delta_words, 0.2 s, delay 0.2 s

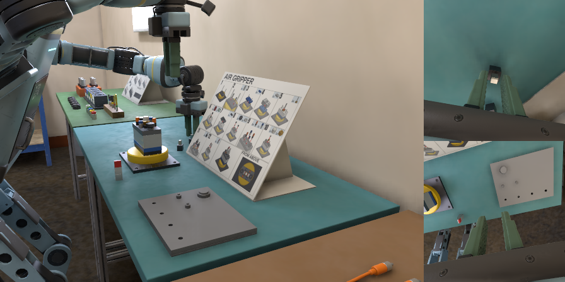R -88 75 819, 0 100 1, 43 1 -90, 23. L -74 341 1282, 0 100 0, 81 -1 -59, 22. Base. Camera 381, 0 28 96, 100 1 0

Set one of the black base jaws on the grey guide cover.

R right 0 tipaway 0 L up 1 close 22
